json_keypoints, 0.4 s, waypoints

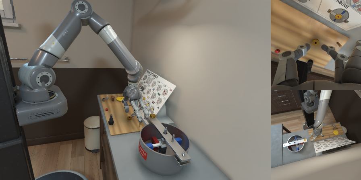R 511 -142 67, -1 0 -100, 9 -100 0, 36, tips 0 -31 175, 30 125 157, 0 29 178, -30 124 157. Camera 24 -788 525, 58 73 -36, 80 -59 9
{"arm": {"points": [512.5, -142.5, 186.7, 508.8, -114.5, 66.7, 513.9, -170.4, 66.7], "thumb": [0.0, -30.7, 175.4], "index": [30.3, 124.8, 156.9], "middle": [0.0, 28.7, 177.9], "ring": [-30.3, 124.5, 157.1]}}

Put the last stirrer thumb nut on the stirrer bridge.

{"arm": {"points": [511.6, -142.3, 182.7, 508.8, -114.4, 62.7, 513.9, -170.5, 62.7], "thumb": [0.0, -30.1, 175.3], "index": [30.3, 124.4, 156.8], "middle": [0.0, 28.6, 177.9], "ring": [-30.3, 125.1, 157.2]}}
